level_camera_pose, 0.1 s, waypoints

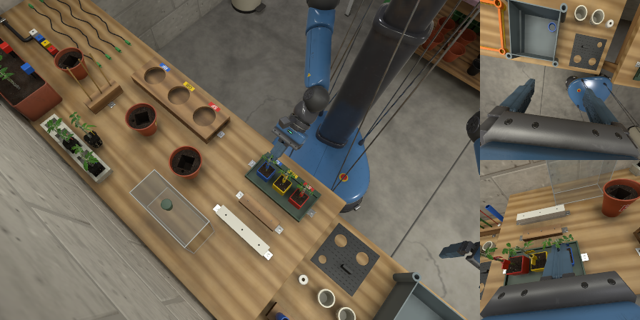R 101 867 359, -52 63 -57, -74 0 68, 3. L 539 756 31, -2 100 -1, -73 0 68, 94. Base. Camera 1790, 0 93 38, 100 0 0
R525717340448563443426500568003 L635689258498600499427500568094 B500500500

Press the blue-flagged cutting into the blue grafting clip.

R525720340449566445426500568000 L634689257498600499427500568094 B501500500
